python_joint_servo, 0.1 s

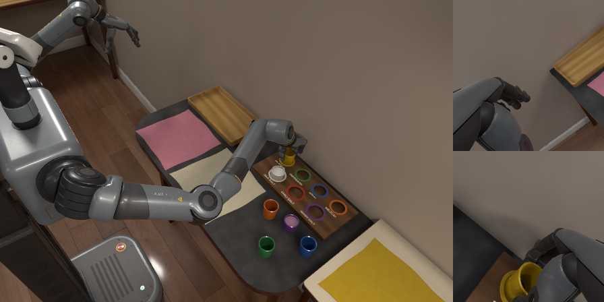R joints 56 37 -43 64 45 -60 28, 776 -232 57, 1 1 -100, 100 6 1, 42, tips 16 16 124, 26 74 125, 6 75 125, -13 42 57. L joints -7 73 38 131 78 -93 28, 446 411 272, 0 0 -100, -100 0 0, 96, tips 17 13 122, 29 -106 123, 6 -107 125, -18 -107 121. Torso joints 598. Base. Camera 78 -755 965, 42 53 -74, 82 -58 4
right.servo_j([0.981, 0.652, -0.743, 1.113, 0.792, -1.044, 0.484])
right.gripper.move(0.042)
right.move_thumb(0.016, 0.016, 0.124)
right.move_index(0.026, 0.074, 0.125)
right.move_middle(0.006, 0.075, 0.125)
right.move_ring(-0.013, 0.042, 0.057)
left.servo_j([-0.116, 1.267, 0.669, 2.285, 1.353, -1.622, 0.482])
left.gripper.move(0.096)
left.move_thumb(0.017, 0.013, 0.122)
left.move_index(0.029, -0.106, 0.123)
left.move_middle(0.006, -0.107, 0.125)
left.move_ring(-0.018, -0.107, 0.121)
torso.move(0.598)
base.move(0.000, 0.000, 0.000)

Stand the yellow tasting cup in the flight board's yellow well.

right.servo_j([0.980, 0.652, -0.743, 1.113, 0.792, -1.044, 0.484])
right.gripper.move(0.046)
right.move_thumb(0.016, 0.014, 0.124)
right.move_index(0.026, 0.077, 0.125)
right.move_middle(0.006, 0.078, 0.125)
right.move_ring(-0.014, 0.042, 0.058)
